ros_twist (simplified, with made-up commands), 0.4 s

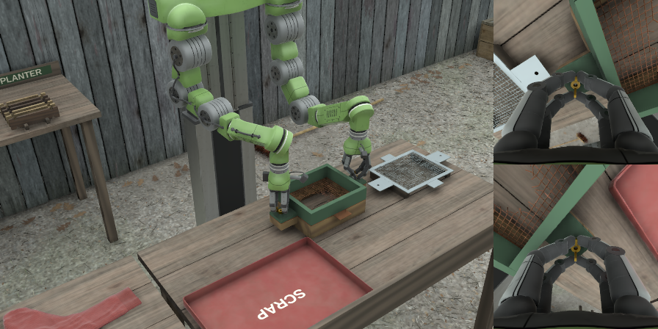R 499 -138 92, 0 0 -100, 72 -69 0, 0, tips 18 -6 145, 18 8 146, -18 6 146, -18 -8 146. L 497 198 92, 0 0 -100, -49 -87 0, 0, tips 18 7 146, 18 -7 146, -18 -8 146, -18 6 146. Base. Camera 1678 -981 1150, -73 45 -52, 55 83 -5

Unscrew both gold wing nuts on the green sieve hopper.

right_twist: {linear: {x: 0.001, y: 0.000, z: 0.004}, angular: {x: 0.00, y: 0.01, z: -0.03}}
right_gripper: {position: 0.001}
right_thumb: {thumb_x: 0.001, thumb_y: -0.033, thumb_z: 0.017}
right_index: {index_x: 0.000, index_y: 0.049, index_z: 0.024}
right_middle: {middle_x: 0.000, middle_y: 0.044, middle_z: 0.022}
right_ring: {ring_x: 0.000, ring_y: -0.050, ring_z: 0.024}
left_twist: {linear: {x: 0.001, y: -0.001, z: 0.004}, angular: {x: 0.00, y: 0.01, z: -0.03}}
left_gripper: {position: 0.001}
left_thumb: {thumb_x: 0.000, thumb_y: 0.037, thumb_z: 0.018}
left_index: {index_x: 0.000, index_y: -0.045, index_z: 0.023}
left_middle: {middle_x: 0.000, middle_y: -0.050, middle_z: 0.025}
left_ring: {ring_x: 0.000, ring_y: 0.047, ring_z: 0.025}
cmd_vel: {linear: {x: 0.000, y: 0.000}, angular: {z: 0.000}}
